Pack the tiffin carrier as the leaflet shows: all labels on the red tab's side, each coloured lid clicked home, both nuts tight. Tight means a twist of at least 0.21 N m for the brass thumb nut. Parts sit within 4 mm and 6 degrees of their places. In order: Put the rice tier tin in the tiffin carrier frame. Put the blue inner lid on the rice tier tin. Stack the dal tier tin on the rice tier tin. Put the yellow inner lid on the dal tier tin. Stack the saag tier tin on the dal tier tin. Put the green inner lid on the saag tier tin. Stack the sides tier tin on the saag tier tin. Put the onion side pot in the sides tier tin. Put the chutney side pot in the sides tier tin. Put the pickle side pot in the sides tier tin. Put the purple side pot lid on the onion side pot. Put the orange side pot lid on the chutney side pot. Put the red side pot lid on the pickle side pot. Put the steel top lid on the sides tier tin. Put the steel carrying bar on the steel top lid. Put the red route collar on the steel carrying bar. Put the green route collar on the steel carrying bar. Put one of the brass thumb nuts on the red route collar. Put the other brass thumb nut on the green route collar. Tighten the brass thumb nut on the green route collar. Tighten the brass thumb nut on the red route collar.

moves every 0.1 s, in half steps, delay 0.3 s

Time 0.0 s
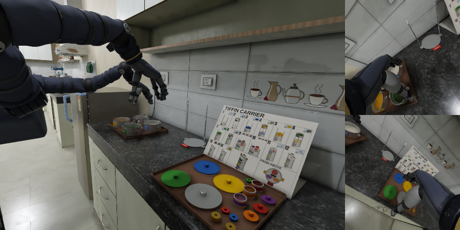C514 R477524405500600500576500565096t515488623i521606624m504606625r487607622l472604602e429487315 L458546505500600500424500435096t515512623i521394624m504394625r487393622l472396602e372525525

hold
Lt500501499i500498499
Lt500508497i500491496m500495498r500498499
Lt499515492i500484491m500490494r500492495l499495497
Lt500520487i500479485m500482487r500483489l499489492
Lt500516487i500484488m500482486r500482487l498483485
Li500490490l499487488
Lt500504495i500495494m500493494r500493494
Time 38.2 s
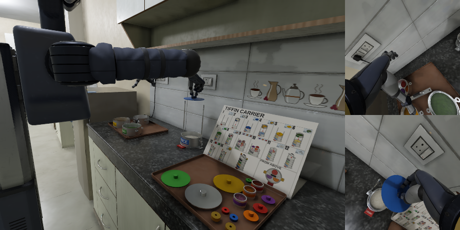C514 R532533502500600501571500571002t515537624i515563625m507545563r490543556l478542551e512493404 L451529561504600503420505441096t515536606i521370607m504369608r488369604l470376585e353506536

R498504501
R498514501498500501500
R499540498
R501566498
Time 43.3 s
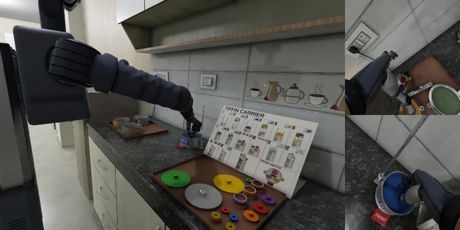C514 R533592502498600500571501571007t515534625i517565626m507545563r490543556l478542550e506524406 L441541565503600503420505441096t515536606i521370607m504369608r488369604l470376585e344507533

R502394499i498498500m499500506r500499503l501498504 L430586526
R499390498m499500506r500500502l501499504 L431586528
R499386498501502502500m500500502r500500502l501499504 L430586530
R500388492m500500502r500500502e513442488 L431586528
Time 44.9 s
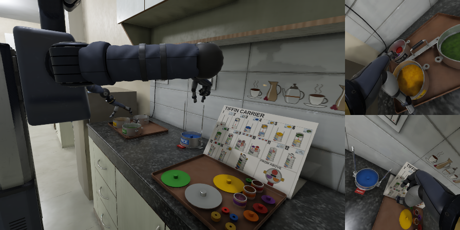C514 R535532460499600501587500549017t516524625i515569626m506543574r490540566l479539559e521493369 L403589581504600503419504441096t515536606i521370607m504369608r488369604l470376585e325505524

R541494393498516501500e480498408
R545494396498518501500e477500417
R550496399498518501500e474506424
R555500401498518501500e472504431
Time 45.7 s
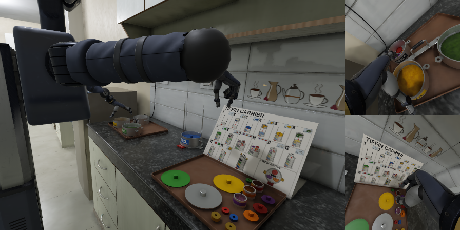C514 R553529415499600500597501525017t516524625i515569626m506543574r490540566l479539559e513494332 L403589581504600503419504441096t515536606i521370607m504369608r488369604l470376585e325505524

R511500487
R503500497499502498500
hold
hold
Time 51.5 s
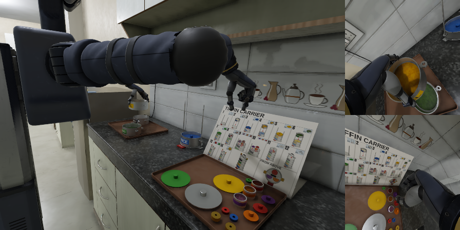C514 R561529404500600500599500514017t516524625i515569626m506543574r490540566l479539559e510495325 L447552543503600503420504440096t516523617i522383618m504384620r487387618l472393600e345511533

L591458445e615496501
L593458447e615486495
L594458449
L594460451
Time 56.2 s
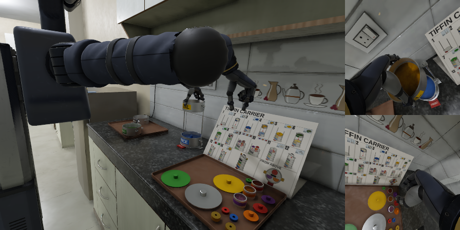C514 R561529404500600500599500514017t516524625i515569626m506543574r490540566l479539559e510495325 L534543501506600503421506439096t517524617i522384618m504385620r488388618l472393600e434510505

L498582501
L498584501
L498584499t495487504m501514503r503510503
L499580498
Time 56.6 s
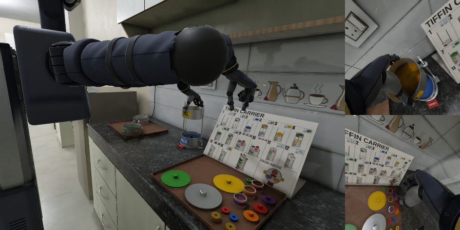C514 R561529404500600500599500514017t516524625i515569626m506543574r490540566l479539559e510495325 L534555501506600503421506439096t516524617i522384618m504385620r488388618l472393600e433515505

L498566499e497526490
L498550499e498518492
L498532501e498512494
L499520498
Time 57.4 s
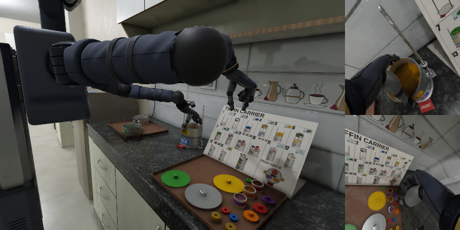C514 R561529404500600500599500514017t516524625i515569626m506543574r490540566l479539559e510495325 L534581501505600503421506439096t517524617i522384618m504385621r488387618l472393600e432527500

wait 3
L499500502
hold
L498500501
hold
Li497526507
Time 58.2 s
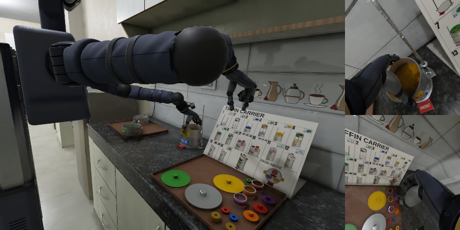C514 R561529404500600500599500514017t516524625i515569626m506543574r490540566l479539559e510495325 L534582501506600504421507439096t517524617i522384618m504385621r488387618l472393600e432528500

R500502500 L498502501t500489505i498519507m501511503r502507503
R500516500500498500500 L498500501t498497502i499506503m500504501r501502501
R498536501500494500500 Lt499500500i500500499m500499500r500499499l500499499
R498566499500492500500 L500500500t501501499i500499498m500498498r500498498l500498498
R499588498500490500500 L500498500t504502498i500498498m500497497r500497498l500496497
R499604498500488500500 Lt499504497i499497498m500497497r500497497l500495497
R500610500500488500500 L500496500t498509491i499490491m500488489r500488490l499490492
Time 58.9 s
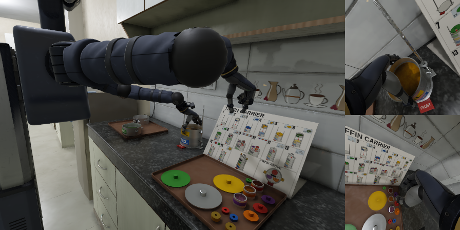C514 R561533404500600500599500516017t516524625i515569626m506543574r490540566l479539559e509496324 L534582501505600503421506439096t517526617i522382618m504383620r488386618l472393600e432528500

R500614500500490500500 L500484500t494510489i499490490r500490492l497487487
R500612500502490499500e501518502 L500464500t496506493i499493494r500491493
R498612499502490499500 L500434500t498501498r500494495
R498610499500490500500 L498410501l499496496
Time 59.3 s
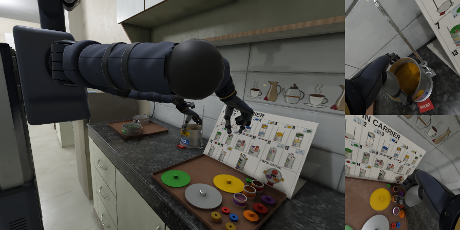C514 R560554404500600499597500524017t516524625i515569626m506543574r490540566l479539559e508501322 L534582501506600503421506439096t518531612i522377613m504377615r488380613l472386595e432528500

R497608497500490500500 L494394502t501499501r500498498l499497496e498452523
R499596498501490498500 L486390508e494448529
R499570498501490498500 L469394517e482452538
R498542501500492500500 L453404524e469460546
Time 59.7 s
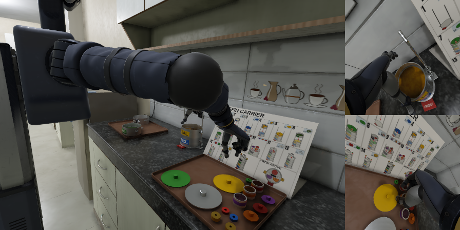C514 R560578404499600500595501531017t516524625i515569626m506543574r490540566l479539559e509506324 L533569501506600503421507439096t514537606i521370607m504369608r488370605l470377586e432523503

R498520501 L432418532e453472555
R498508501 L420430539499502502500e438476561
L411444544
L407454547
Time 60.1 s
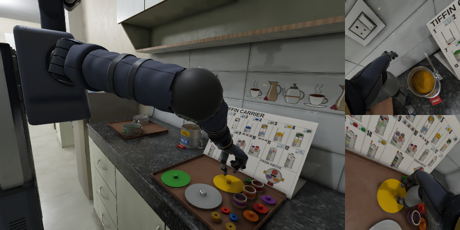C514 R560594403500600500593500538017t516524625i515569626m506543574r490540566l479539559e510511326 L528547504506600504421507439096t515536606i521370607m504369608r488369604l469375583e428513511

L403466548
L401474549
L400482549499502502500
L398486552e401492538
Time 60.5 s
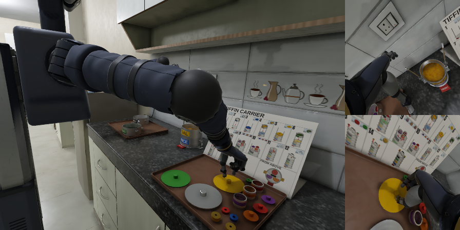C514 R560595403500600500592500538017t516524625i515569626m506543574r490540566l479539559e510512327 L510534513506600504421507440096t515536606i521370607m504369608r488369604l469375583e413509524

L398492552
L398496550
L403500546499502502500
L412500543
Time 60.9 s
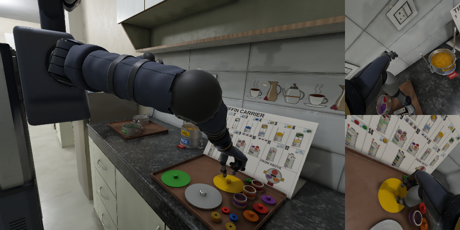C514 R560595403500600500592500538017t516524625i515569626m506543574r490540566l479539559e510512327 L489529524505600503420506440096t515536606i521370607m504369608r488369604l469375583e394509533

L434502533
L458502520499500502500
L482502509
hold
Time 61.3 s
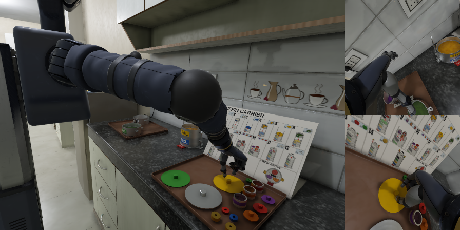C514 R560595404500600500592500538017t516524625i515569626m506543574r490540566l479539559e510512326 L468529534505600503420505441096t515536606i521370607m504369608r488369604l469375583e372509537

hold
L500500500
R500502500
R502516499
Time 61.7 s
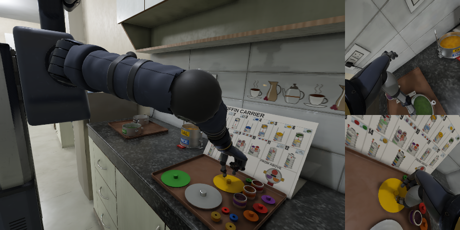C514 R560595403500600500592500538017t516524625i515569626m506543574r490540566l479539559e510512326 L462529537504600502419504441096t515536606i521370607m504369608r488369604l469375583e366509537

R502530499
R502534499
R502528499
R500516500
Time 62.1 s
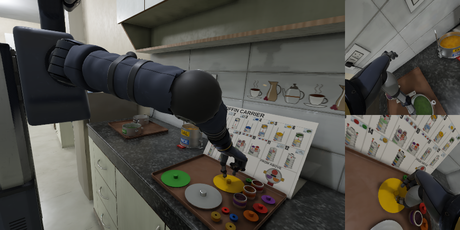C514 R560596403500600500592500538017t516524625i515569626m506543574r490540566l479539559e510512327 L462529537504600502419504441096t515536606i521370607m504369608r488369604l469375583e366509537

hold
hold
R500500500
hold
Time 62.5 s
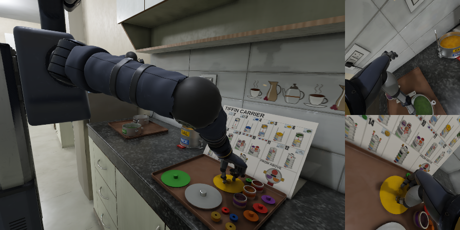C514 R561602403500600500592500538017t516524625i515569626m506543574r490540566l479539559e510515329 L463529537504600502419504441096t515536606i521370607m504369608r488369604l469375583e366509537

hold
Rt499505500i500494500
R499500502t499506500
Ri500493500
Rt500505500i500493500
Rt500505500i501493500
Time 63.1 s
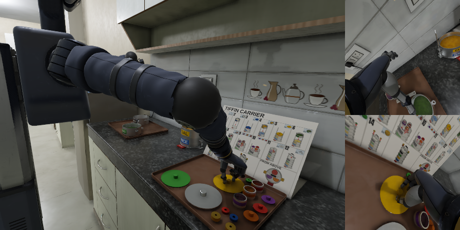C514 R561602403500600500592500538013t515527625i515566626m506543574r490540566l479539559e510515329 L462529537504600502419504441096t515536606i521370607m504369608r488369604l469375583e366509537

Rt500503500i500496500
Rt501512496i502487495m500500499r500500499l500500499
Rt503523491i505476489m500500497r500500497l501500497
Rt504531486i506469484
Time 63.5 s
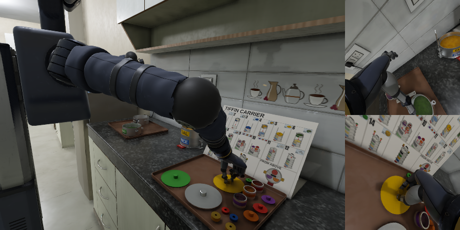C514 R561602404500600500592500538006t515531625i515560627m506543574r490540566l479539559e510515329 L462529537504600502419504441096t515536606i521370607m504369608r488369604l469375583e366509537

Ri506471485m500500497r500500497l501501497
Rt504531486i506470485m500500497r500500497l501501497
Rm500500497
R500498500t504531487m500500497r500500497l500500498
R500484500
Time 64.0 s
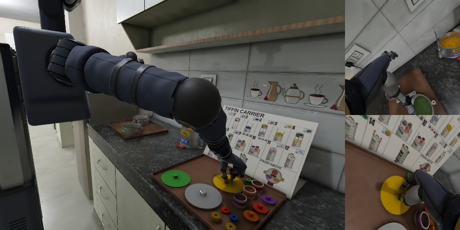C514 R561603404500600500592500538004t515532624i516558625m506544571r490540563l479539556e510515329 L462529537504600502419504441096t515536606i521370607m504369608r488369604l469375583e366509537

R498464501m500500497r500501497l500500498
R496438501500498500500e495472481
R493418506500496500500m500500497l500501498e494464479
R482408526500492500500e499466490
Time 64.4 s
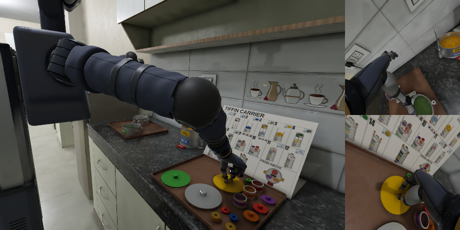C514 R561601404500600500592500538004t515532624i516558626m506544568r490540559l479540554e510514329 L463529537504600502419504441096t515536606i521370607m504369608r488369604l469375583e366509537

R467410545500490500500m500501498r500501499l500501499
R460418559500488500500
R459424568498488501500
R456428573499488502500m500500499r499502499l500501500
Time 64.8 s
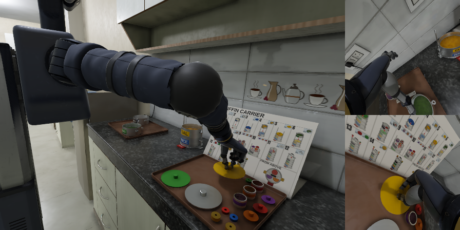C514 R559585406500600500591500541004t515532624i516558626m506544565r490541557l479541551e509508325 L462529536504600502419504441096t515536606i521370607m504369608r488369604l469375583e366508537

R457430575501488502500
R460434578500488500500
R463436581500488500500e525480559
R466438584500488500500e525474566
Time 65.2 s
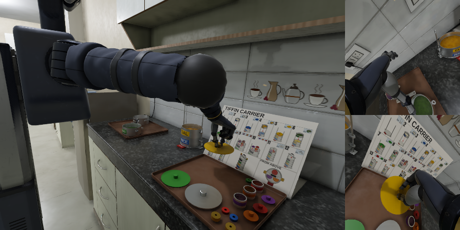C514 R550569420500600500587500549004t515532624i516558626m506545563r490542556l478541551e512505330 L462529537504600502419504441096t515536606i521370607m504369608r488369604l469375583e366508537

R468438586500490500500
R469440588499488502500
R471442589501488502500
R474444591500488500500
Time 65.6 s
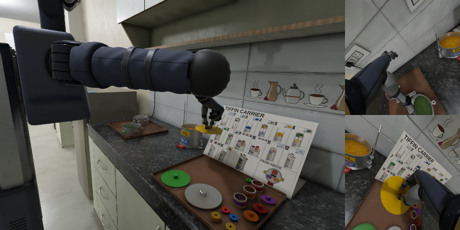C514 R542555437500600500583500556004t515532624i516558626m507545563r490543556l478542551e517501342 L462529537504600502419504441096t515536606i521370607m504369608r488369604l469375583e366508537

R479446593500488500500
R482448597500488500500
R486452597502488499500e494474591
R489456601502488499500t504528488i505473487e488474591
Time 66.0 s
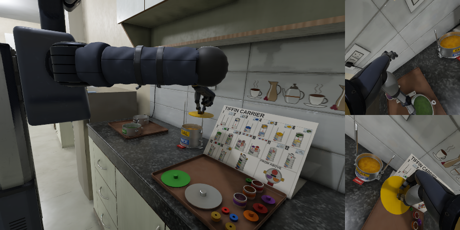C514 R536543456499600499578501563004t515532624i516558626m507545563r490543556l478542551e521497359 L462529537504600502419504441096t515536606i521370607m504369608r488369604l469375583e366509537

R493460602500488500500t503524491i504477490e481478595
R496470603500486500500t504527489i505474488e475484594
R499482600502486499500t504530487i505471486
R503504584501486498500t504531486i506470485
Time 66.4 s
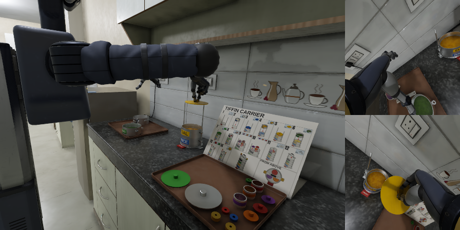C514 R533532477499600499572501570004t515532624i516558626m507545563r490543556l478542551e520492379 L462529537504600502419504441096t515536606i521370607m504369608r488369604l469375583e366508537

R505530563501488498500
R504558536502492499500
R504580513502496499500
R504590501
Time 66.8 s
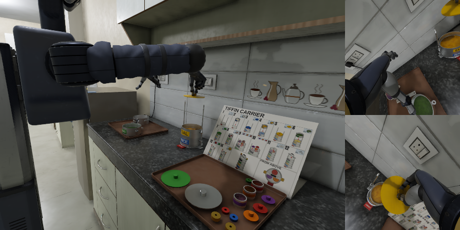C514 R533529498499600499564502577004t515533624i516558626m507545563r490543556l478542551e514490399 L462529537504600502419504441096t515536606i521370607m504369608r488369604l469375583e366508537

R501590498t503523491i504476489
R499590498t502515495i502484494m500501499l500500499e500542500
R498590501i502485495e498536499
R500588500t503515496
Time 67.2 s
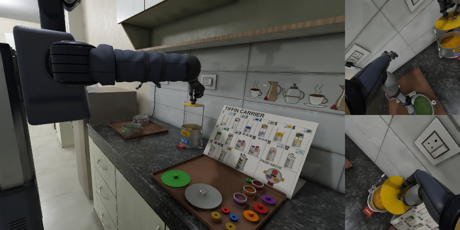C514 R533544503499600499561501579004t515533624i516558626m507545563r490543556l478542551e512498403 L462529537504600502419504441096t515536606i521370607m504369608r488369604l469375583e366508537

R499582498l501500500
R499560498
R500540500
R500520500
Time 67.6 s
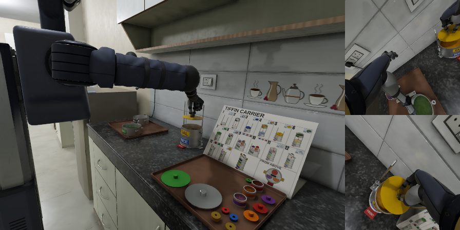C514 R533563503500600499561501579005t515532624i516559626m507546562r490543556l478542550e512507403 L462529537504600502419504441096t515536606i521370607m504369608r488369604l469375583e366509537

hold
R500500500
hold
hold
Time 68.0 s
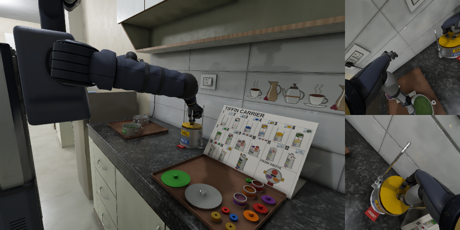C514 R533573503499600499561501579005t516532625i517559626m507546562r490543556l478542550e511513404 L462529537504600502419504441096t515536606i521370607m504369608r488369604l469375583e366508537

hold
R501506498
R501514498
R503524497501500498500
R502528499
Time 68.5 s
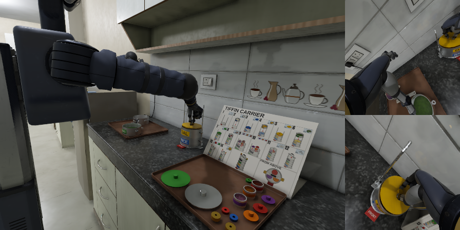C514 R533573503500600499561501579005t516532625i517559626m507546562r490543556l478542550e511513404 L462529537504600502419504441096t515536606i521370607m504369608r488369604l469375583e366508537

R500528500500500500500
R500522500
R500518500
R500518500
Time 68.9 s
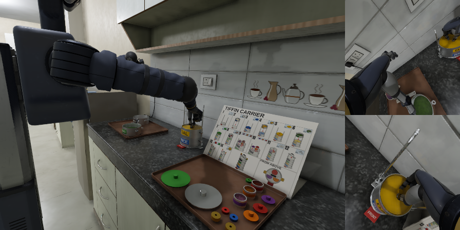C514 R534578502500600500561500579005t516532625i517559626m507546562r490543556l478542550e510515404 L462529537504600502419504441096t515536606i521370607m504369608r488369604l469375583e366508537

R499522498t502519493i502482493m500499501
R499528498t503522492i503480491
Rt503525490i504477489
Rt502528489i504474487
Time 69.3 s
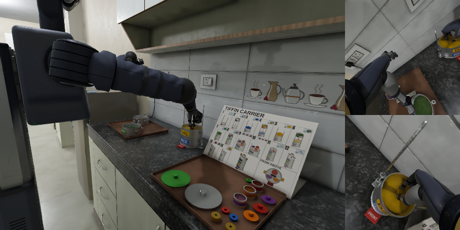C514 R534580503501600501561499579006t516532625i517558626m507546562r490543556l478542550e509517404 L462529536504600502419505441096t515536606i521370607m504369608r488369604l469375583e366508537

Rt503530488i505471486
Rt504531487i506470485
hold
R503516497t504531487
R503508497
R503500497e503488497
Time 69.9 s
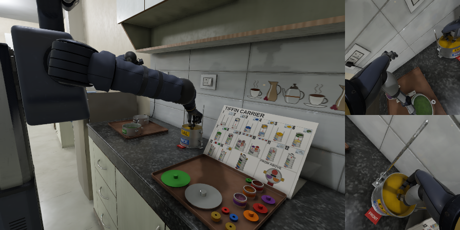C514 R533580503501600501561499579004t515532624i516558625m507545563r490543556l478542550e509517405 L462529536504600502419505441096t515536606i521370607m504369608r488369604l469375583e366508537

R501494498
R501494498
Rt502524491i504476490
Rt503525490i505475489
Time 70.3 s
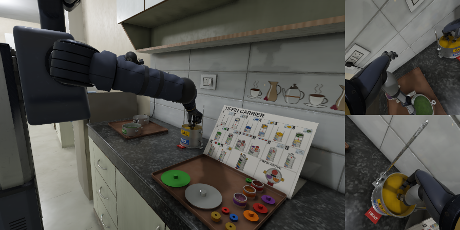C514 R534580503500600500561500579004t515532624i516558625m507545563r490543556l478542550e510516404 L462529537504600502419504441096t515536606i521370607m504369608r488369604l469375583e366508537

R500494500t503528488i505472486
Rt502523492i503477490 L498502499
R500498500t501508498i502492498 L492516500
R499500498t500499500i501501500 L482532501
R498500499t500498500i501502500 L468558503
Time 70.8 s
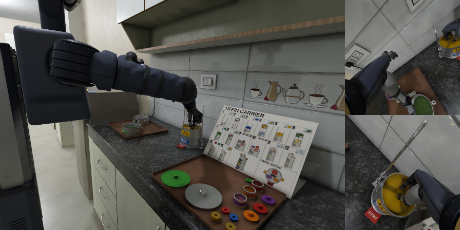C514 R534580503500600500561500579004t515532624i516558626m507545563r490543556l478542550e510516404 L463529537504600502419504441096t515536606i521370607m504369608r488369604l469375583e366508537

R498498499t500497500i500503500 L458580506
R498484501t500496500i500504500 L452596507
R500464500t500494500i499509499m500499505r500498504l501498502 L450600506
R500436500t500496500i499507500m500498507r500499503l501498505 L448602506
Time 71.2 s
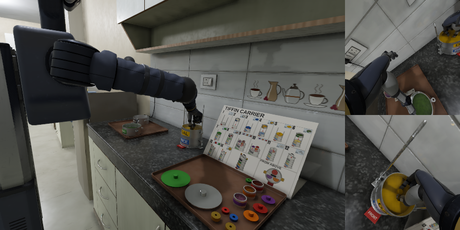C514 R534580502500600500561500579008t515530625i517561626m507545563r490543556l478542550e510516404 L458538537503600502419504441096t515536606i521370607m504369608r488369604l469375583e360510536

R501412498i499504500m500498507r500498507 L448600506
R499396496500498500500i499501500m500500506r500500504l500499506 L448600506e450498483
R500392492m500501504r500500504 L448600506e458496485
R503396474500496500500m500500502r500500502l500499503e517446472 L450596506
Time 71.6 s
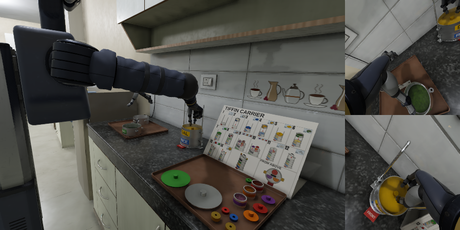C514 R534570503500600500561500579017t515524625i516569626m507543568r490542559l479540554e511512403 L447560539503600502419504441096t515536606i521370607m504369608r488369604l469375583e346514533

R505404453500494500500m500501502r500500502l500500502e523448450 L455588504
R509418429498494501500 L468564503
R509434412499492502500r500499501 L480540502
R510448402501492502500r500499501 L492518500
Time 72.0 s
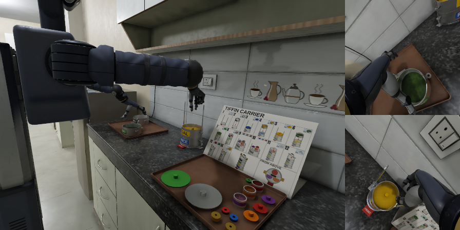C514 R534548499501600500559499581017t515524625i515569626m507543573r490541564l478539559e514502399 L436581540504600502419504441096t515536606i521370607m504369608r488369604l469375583e337514529

R512462395501492502500 L496508501
R511470393498492501500e511490393
R511476391498492501500e504488397 L500500500
R511482391499490502500
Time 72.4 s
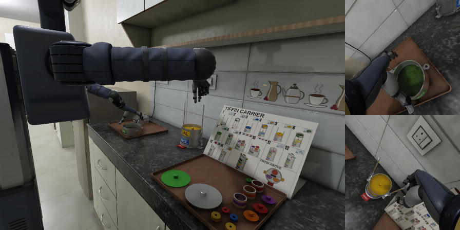C514 R536534480501600501555499583018t515524625i515570626m507544574r490540566l478539560e519495382 L432589541504600502419504441096t515536606i521370607m504369608r488369604l469375583e334515528

R513490390499490502500
R514494394499492502500
R510498404498492501500
R507500427500492500500
